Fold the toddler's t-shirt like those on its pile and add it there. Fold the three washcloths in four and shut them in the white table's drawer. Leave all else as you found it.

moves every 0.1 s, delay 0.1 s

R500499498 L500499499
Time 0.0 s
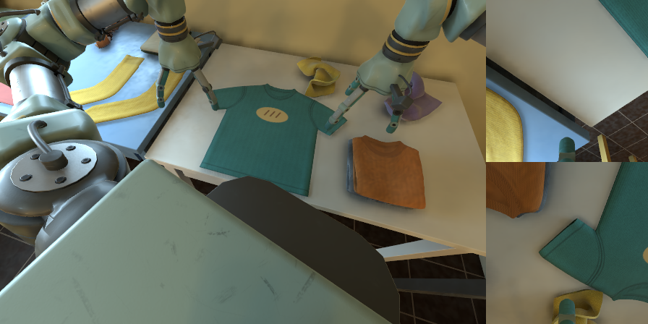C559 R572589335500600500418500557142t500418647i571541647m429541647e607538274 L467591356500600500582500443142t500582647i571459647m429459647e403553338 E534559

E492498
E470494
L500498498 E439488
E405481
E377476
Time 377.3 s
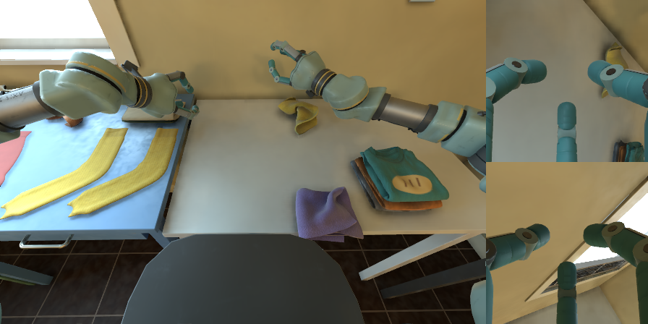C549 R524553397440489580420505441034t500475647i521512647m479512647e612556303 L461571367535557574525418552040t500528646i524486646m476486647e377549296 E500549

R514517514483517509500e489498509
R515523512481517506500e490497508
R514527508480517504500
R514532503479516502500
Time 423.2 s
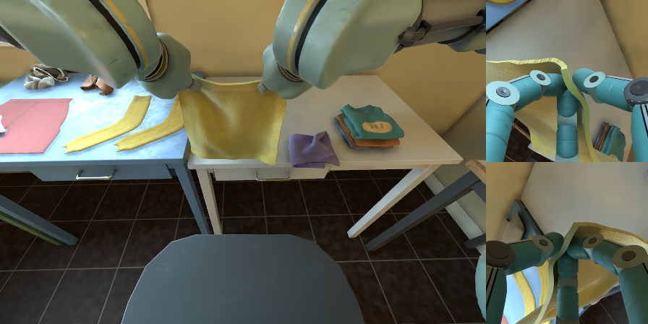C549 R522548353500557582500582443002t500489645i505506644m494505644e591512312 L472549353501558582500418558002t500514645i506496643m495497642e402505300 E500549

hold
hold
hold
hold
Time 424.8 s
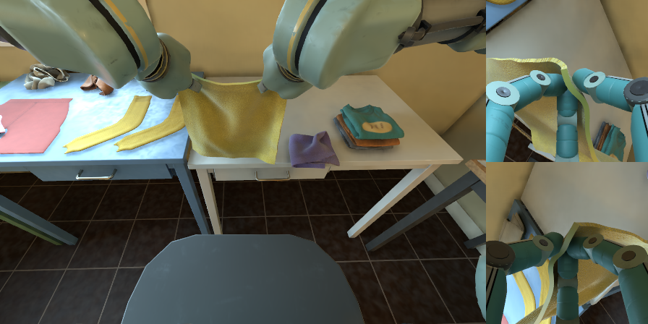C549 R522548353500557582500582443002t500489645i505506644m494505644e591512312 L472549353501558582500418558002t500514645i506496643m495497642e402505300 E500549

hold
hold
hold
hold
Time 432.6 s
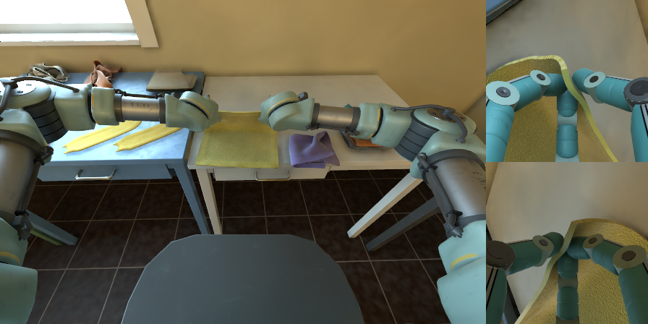C548 R524602397500557582500582443002t500489645i505506644m494505644e588562320 L471602397500557582499418557002t500514645i506496643m495497642e409548321 E500549

R500508480 L500508481
R500507477 L500507477
R501505475 L500505475
R501504476 L500504476
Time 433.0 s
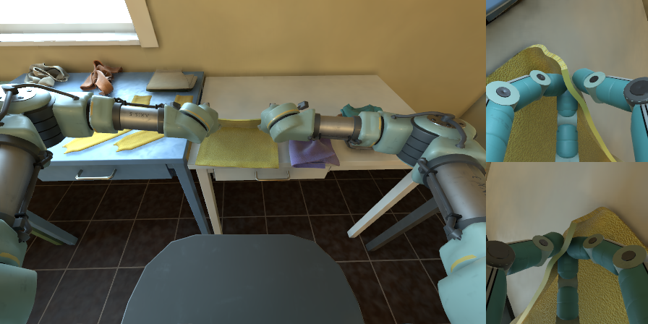C548 R524605390500557582500582443002t500489645i505506644m494505644e590564319 L470605390500557582500418557002t500514645i506496643m495497642e407550320 E500549

R500503478 L501503478
R500503483 L500503483
R500502487 L500502487
hold
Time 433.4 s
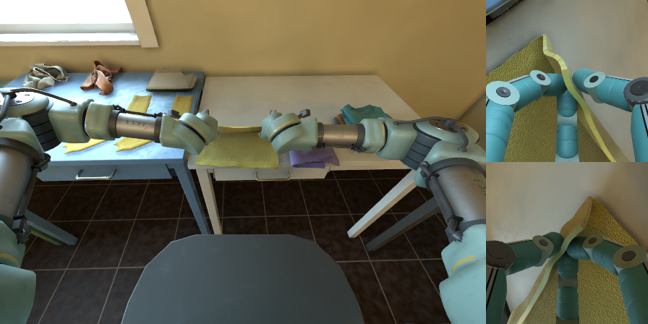C548 R524607384500557582500582443002t500489645i505506644m494505644e592566318 L470606384500557582500418557002t500514645i506496643m495497642e406552320 E500549

L500500496
hold
hold
hold
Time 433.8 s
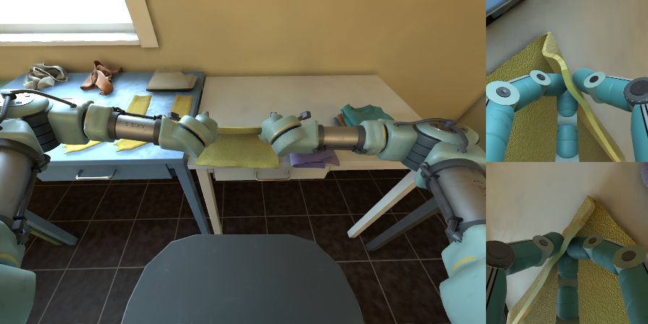C548 R524607383500557582500582443002t500489645i505506644m494505644e592567318 L470607382500557582500418557002t500514645i506496643m495497642e405552319 E500549

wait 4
R500499496 L500499497
R499500493 L500500494
R499502488 L499501490
R498503484 L498503487
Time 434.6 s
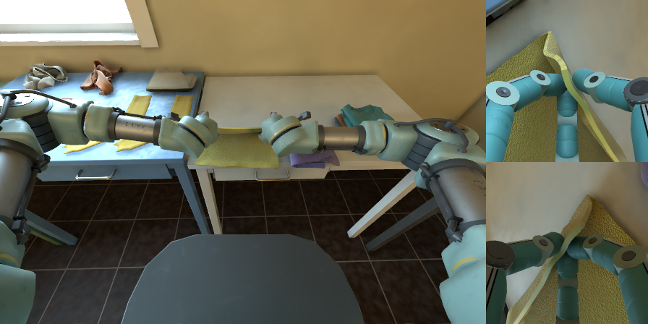C548 R524607382500557582500582443002t500489645i505506644m494505644e592567318 L470607382500557582500418557002t500514645i506496643m495497642e405552319 E500549

R498504480 L497504485
R498504478 L497504483
R498505477 L497504482
R497505477t500511494 L497504481
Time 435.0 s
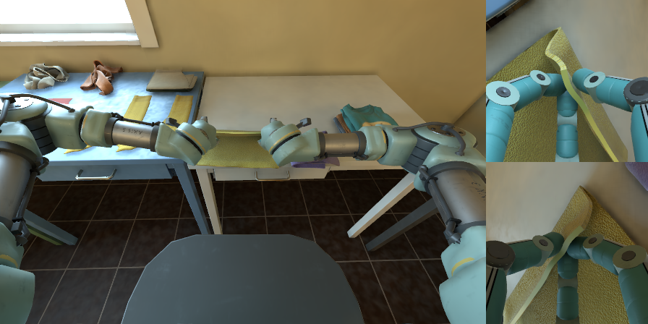C548 R523609376500557582500582443002t500489645i505506644m494505644e592569318 L470609377500557582500418557002t500514645i506496643m495497642e404553319 E500549

R497505478 L497505482
R497505479 L498505483
R498506480 L498505484500501500500
R498506482500501500500 L498505485
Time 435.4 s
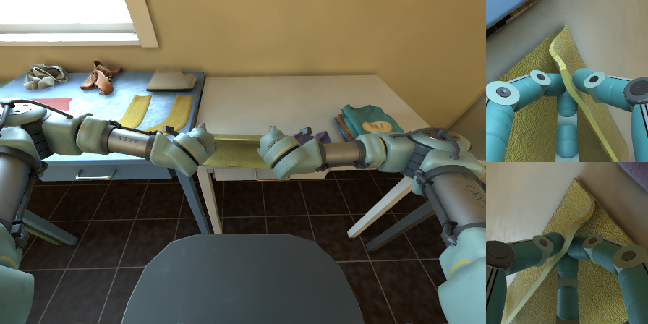C548 R522611369500557582500582443002t500489645i505506644m494505644e592571317 L468611372500557582500418557002t500514645i506496643m495497642e402555318 E500549

R498505483501502500500 L498506486501502500500
R498505485 L498506486501502500500
R498506485501502500500 L498506487501502500500
R498505486501502500500 L499506487501502500500
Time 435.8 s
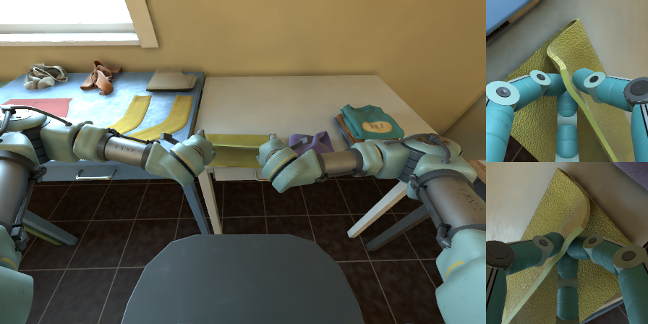C548 R522613363501557582499582443002t500489645i505506644m494505644e591575317 L468613367501557582501418557002t500514645i506496643m495497642e401558317 E500549

R499506486502503500500 L499506488502503500500
R499506486 L499506488
R499505487501502500500 L499505489501502501500
R499504489501502500500 L499504490501502501500
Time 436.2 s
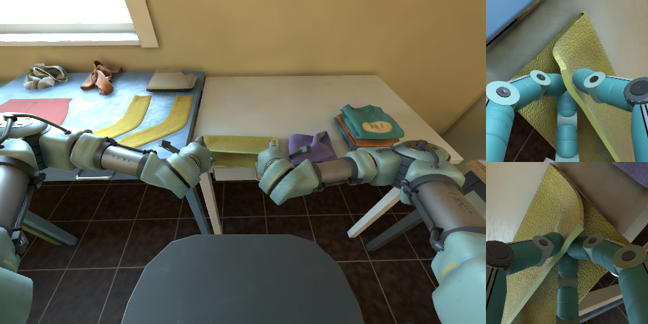C548 R521616359503555583498583445002t500489645i505505644m494505644e589579317 L467616363504555583502417555002t500514646i506496643m495497642e399561316 E500549

R499503491501502500500 L500503492
R499502493 L499503494501501500500
R500501495 L500501496
hold
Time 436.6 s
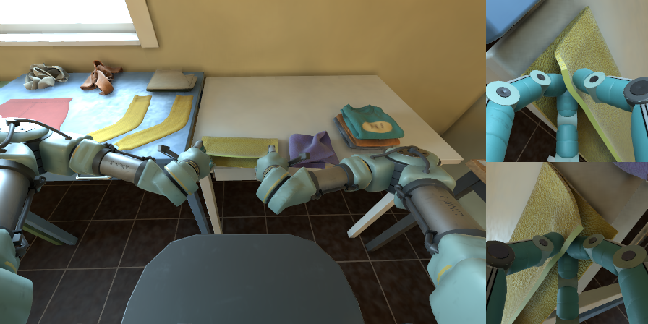C549 R525617356505554584497584446002t500489645i505505644m494505644e591582316 L471617360505555584504416554002t500514646i506496643m495498642e402562315 E500549

hold
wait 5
R501499498 L499498497
L498499495
L497499493
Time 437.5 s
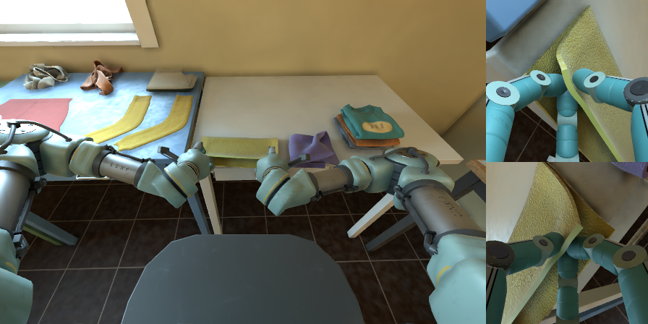C549 R525617356505554584497584446002t500489645i505505644m494505644e591582316 L471617360505554584504416554002t500514646i506496643m495498642e402563314 E500549

R500499498 L498500492
Rt500507496i494494495m506495495 Lt500493497i496504497m504502498
Rt500498499i504500500m497501500 Lt500500499i505499501m495497502
Rt500493501i511504502m491504502 Lt500505501i511495503m488493504
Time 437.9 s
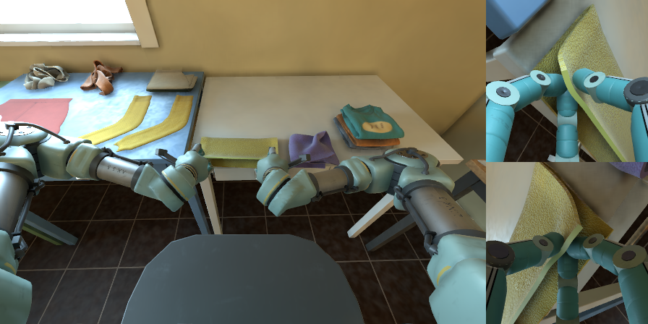C549 R525617355505554584497584446002t500489645i505505644m494505644e591583316 L470617358505554584504416554002t500514646i506496643m495497642e401563314 E500549

Rt500492502i512504503m489505503 L500498499t500506501i512494503m487492504
Lt500506501
Rt500497500i504502501m496502501 Lt500502500i504498501m496497501
Lm499500500
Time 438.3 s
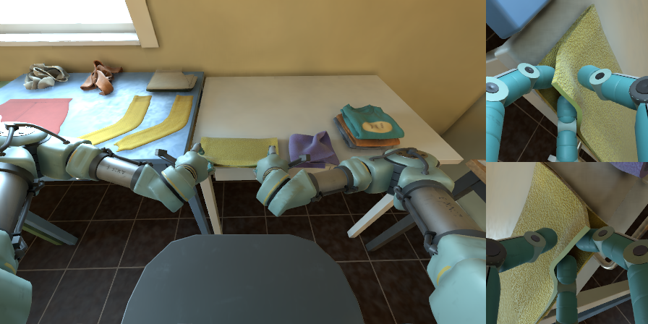C549 R525617355505554584497584446021t500481647i515509647m484509646e591583316 L470617358505554584504416554023t500520647i517490646m483490646e401563314 E500549

hold
hold
Rt500501500
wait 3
R500499497 L500499496
R500499494 L500499494
R500500490 L500500490
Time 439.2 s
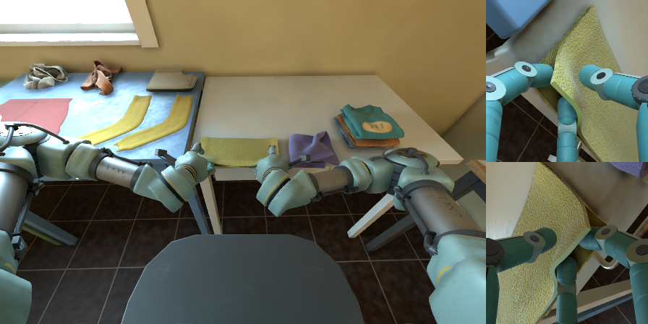C549 R525617355505554584497584446022t500481646i517510647m483509646e591583316 L470617357505554584504416554025t500520646i518490646m482490646e401563314 E500549

R500500487t500496500i503502500m497502500 L501500487t500503500i502499500m498498500e500501501
R501500484 L501500485
R501499483m497502500 L501499483
R501497483 L500497482i501499500
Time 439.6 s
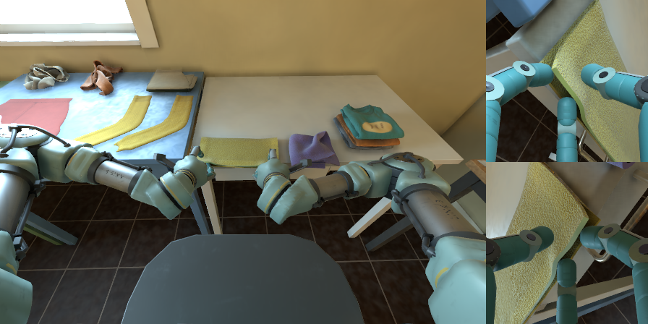C549 R525618351505554584497584446028t500478646i519511647m481511646e591585315 L470617353505554584504416554029t500523646i519489646m481489646e401564314 E500549

R501494483i501500500 L498495482
R502492484 L497494484
R502492486 L497494485
R502493489 L498494488
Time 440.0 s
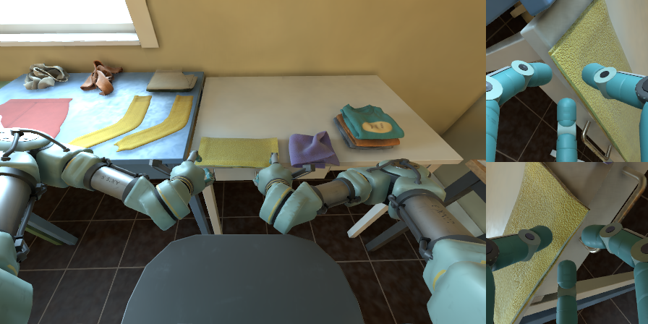C549 R525616346505555584497584446030t500477646i520511647m480511646e590589314 L469616348505554584504416554030t500523646i520489647m480488646e400566313 E500549

R501494492 L499495491
R501496494
hold
hold
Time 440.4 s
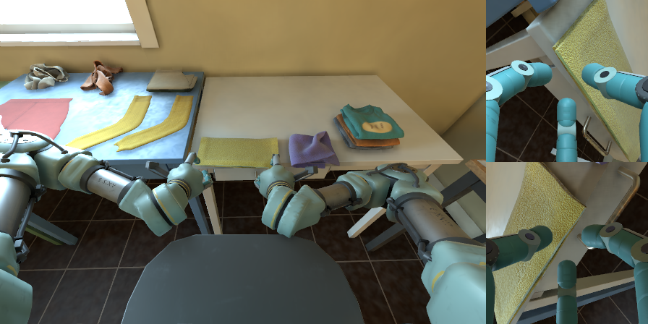C549 R526615344505554584497584446030t500477646i520511647m480511646e590591313 L468615345505554584504416554030t500523646i520488647m480488646e400567313 E500549

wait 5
R499498497
hold
hold
R500498498
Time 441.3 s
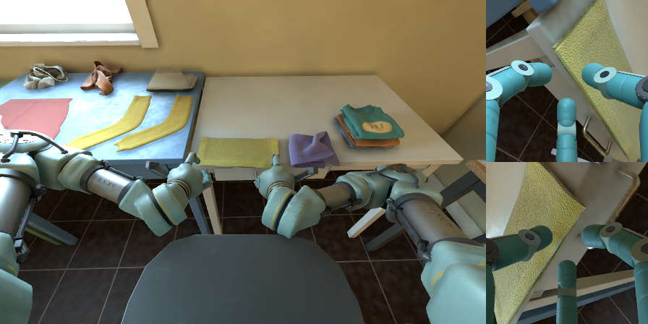C549 R526615343505555584497584446030t500477646i520511647m480511647e589592313 L468615345505554584504416554030t500523646i520488647m480488646e400567313 E500549

hold
R499497499499501501500t500491500i508504500m493504500
R498495500498502502500t500483500i515509500m485509500e497491506
R495491503496504505500t500476500i521512500m479512500e494482511
R492488505494506508500t500477500i520512500m480512500e493471516
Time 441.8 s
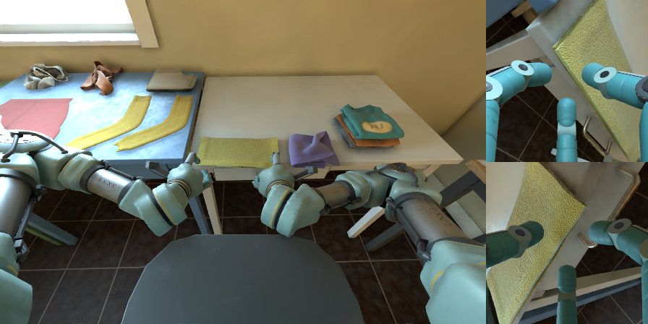C548 R522615344505556583494583445051t500466646i529516647m471517647e585592313 L465616346505554584504416554030t500523646i520488647m480488646e396568313 E500549

R490484507491508511500t500485500m486508500e492463518
R488481509490510513500e491459518
R487479510488511515500e493460515
R486479510488511516500e495466511
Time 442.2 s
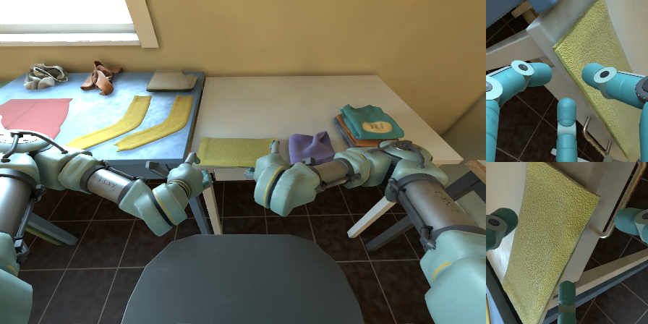C549 R522610347505564576479575438089t500447646i545526647m455526647e586580319 L468615345505554584504416554030t500523646i520488647m480488646e400567313 E500549

R486480510488511516500e496477507
R486484510488511516500
R485489511488512514500
R485493512488514512500
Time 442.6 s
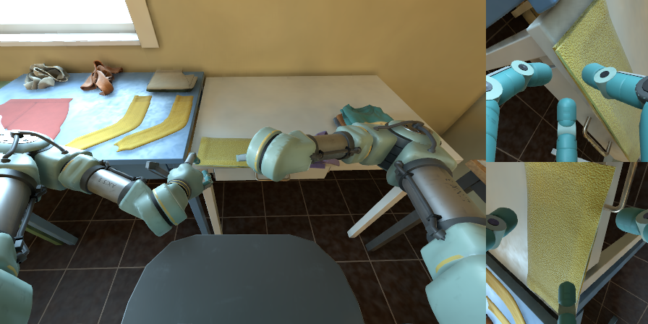C549 R517604350502575566457560432090t500447646i545526647m454526647e585569322 L468615345505554584504416554030t500523646i520488647m480488646e400567313 E500549

R484496513489516510500
R483497513489517509500
R482498513489517508500
R481498514489518508500
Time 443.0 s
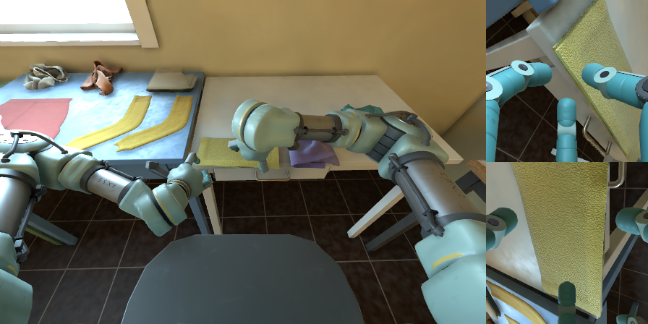C549 R511604355503584554438544435090t500447646i545526647m454526647e579566324 L468615345505554584504416554030t500523646i520488647m480488646e400567312 E500549

R481498514489518508500
R481499514489518508500
R482499514490518508500e474498504
R482499514490518508500e474500503
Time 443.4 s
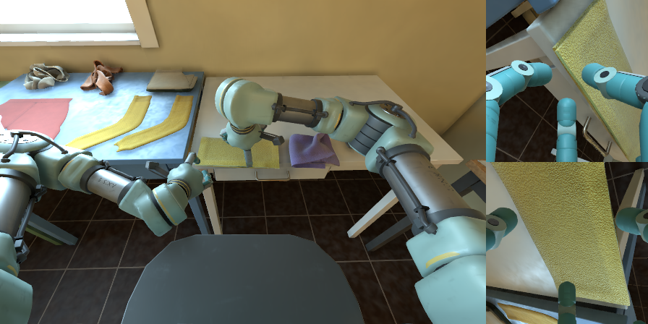C549 R505604360506591541421529446090t500447646i545526647m454526647e571562327 L468615345505554584504416554030t500523646i520488647m480488646e400567312 E500549

R482499514490518508500e475501502
R483499514489518508500e474498502 L501498498
R484499513489518508500e476499501
R485500512489518508500
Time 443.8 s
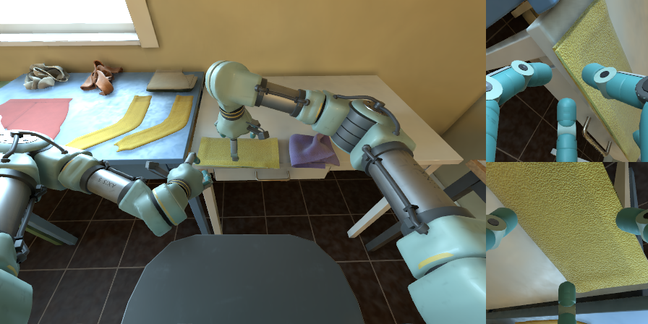C549 R498604365505596528409515461090t500447646i545526647m454526647e562561328 L468615345505554584504416554030t500523646i520488647m480488646e400567312 E500549

R487501510490518507500
R488502510490518506500
R489506509489519505500
R490513509489519504500
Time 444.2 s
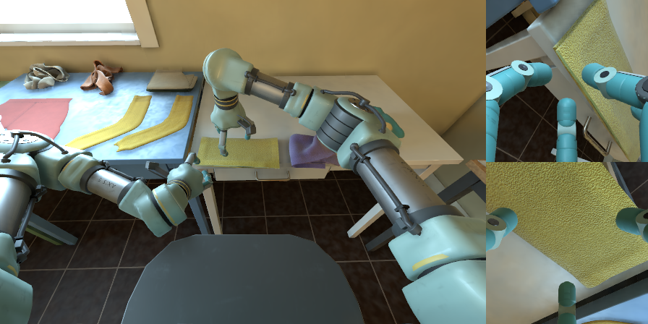C549 R493605368501599514402504481090t500447646i545526647m454526647e555560328 L468615345505554584504416554030t500523646i520488647m480488646e400567312 E500549

R492519506490518503500
R495521504492515501500
R498519502494511501500
R499516500
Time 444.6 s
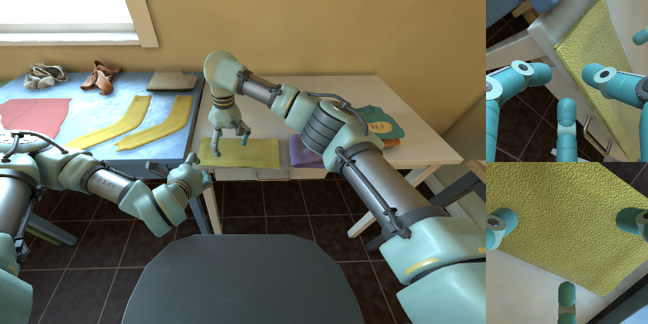C549 R490612370500600502400500501090t500447646i545526647m454526647e547561327 L469615345505554584504416554030t500523646i520488647m480488646e400567312 E500549

R501513499
R501510498
R501508498
R501506499
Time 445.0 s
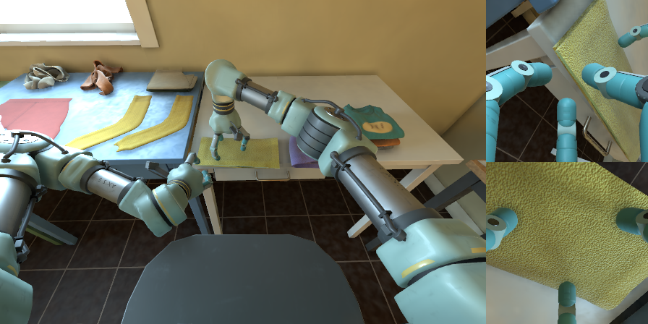C549 R490617371500600500400500505090t500447646i545526647m454526647e545564326 L469615345505554584504416554030t500523646i520488647m480488646e400567312 E500549

R501503499
hold
hold
R502500500500498500500
R502500502500496500500
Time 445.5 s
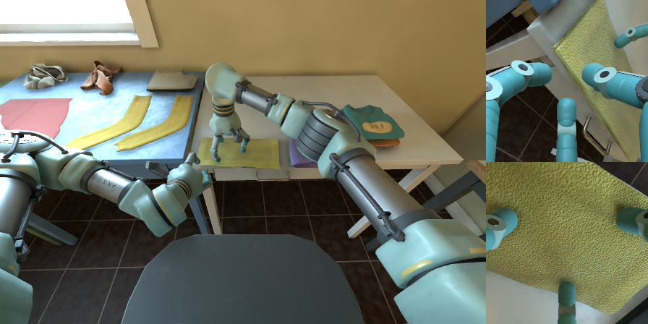C549 R490618371500600500400500504090t500447646i546526647m454526647e545565326 L469615345505554584504416554030t500523646i520488647m480488646e400567313 E500549

R502499505500494500500
R503499508500492500500
R504499510500489500500
R504499512501487500500
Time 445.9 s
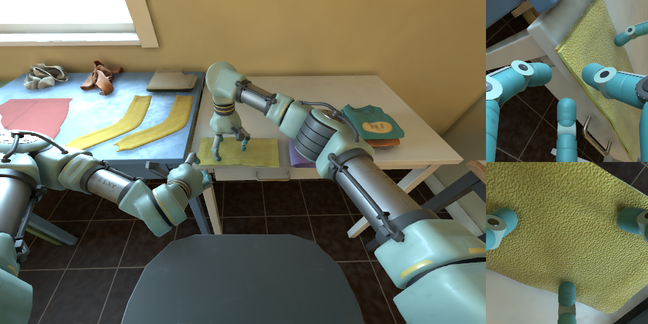C549 R490618372500600500400500498090t500447646i546527647m455526647e544565326 L469615345505554584504416554030t500523646i520488647m480488646e400567313 E500549

R504499511501486500500
R504499509501486500500
R505499507500487500500i500499499
R505499505500487500500
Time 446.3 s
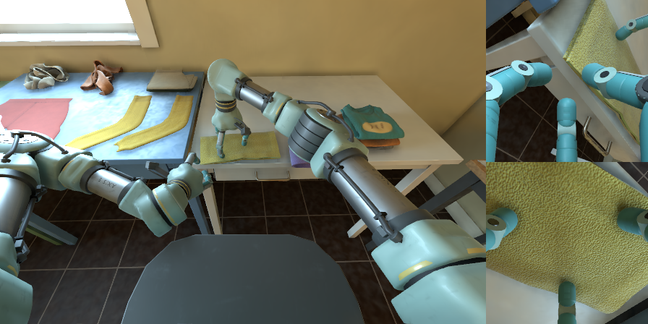C549 R491618377500600500402500483090t500447646i546527647m455526647e540565326 L469615345505554584504416554030t500523646i520488647m480488646e400567312 E500549

R505499504500486500500m499501500
R505499502501486500500
R504499502501486500500t500500501
R505499501501486500500i500500501
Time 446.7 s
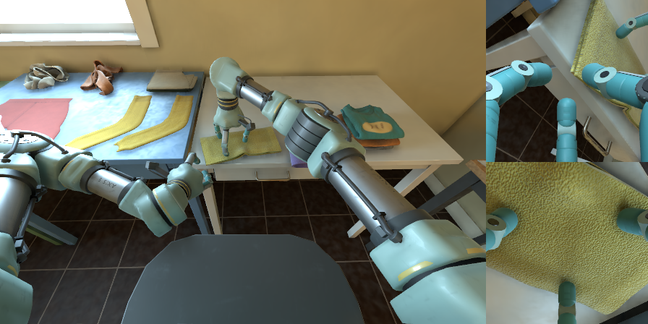C549 R493618379500600500406500467090t500447646i546526646m454526647e539564325 L469615345505554584504416554030t500523646i520488647m480488646e400567312 E500549

R504499501500486500500
R505499500500486500500m499501499
R505499500500487500500t500499500i501499501
R505499500500487500500
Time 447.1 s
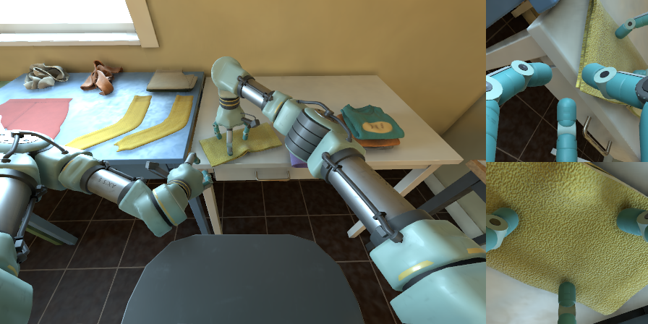C549 R494618380500600500412500452090t500448647i545527647m454527647e539564325 L469615345505554584504416554030t500523646i520488647m480488646e400567312 E500549

R505500501500486500500t500499499m499500500
R505500501500486500500i501499500
R504499500501487500500
R504499500501489500500t500499500
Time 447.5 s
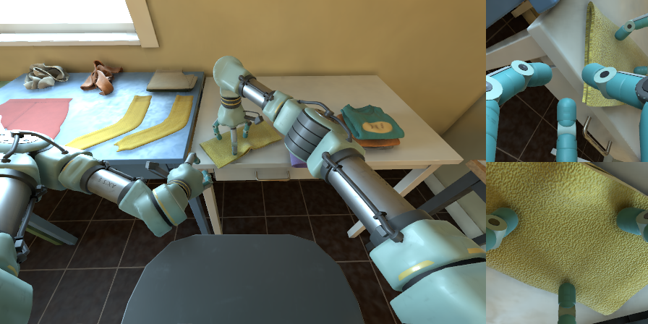C549 R495618381500600500421500438090t500447647i546527647m454527646e539564325 L469615345505554584504416554030t500523646i520488647m480488646e400567312 E500549

R504499500501491500500m500500501
R503499499500494500500
R502499499500496500500
hold
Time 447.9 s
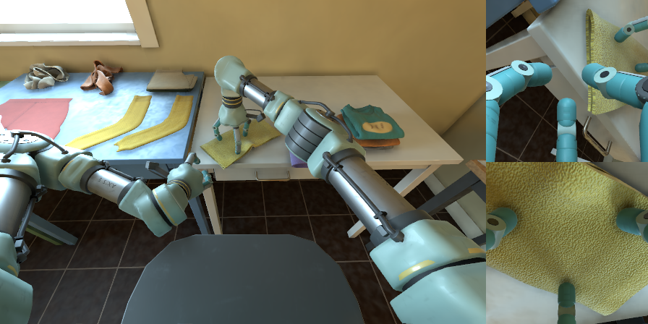C549 R496618381500600500429500430091t500447646i545527647m454526647e539565325 L469615345505554584504416554030t500523646i520488647m480488646e400567312 E500549

Ri502499499
hold
hold
R502499498500499500500m500501500
R503499498500497500500
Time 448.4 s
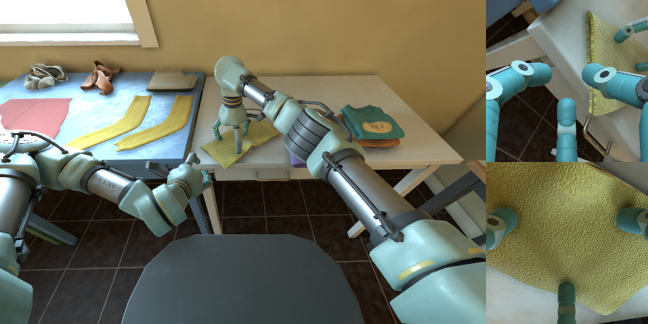C549 R496618381500600500430500429090t500447646i546526646m454526647e539565325 L469615345505554584504416554030t500523646i520488647m480488646e400567312 E500549

R503499498500495500500
R503499497501492500500i501500501
R504499497500490500500
R505499498500489500500
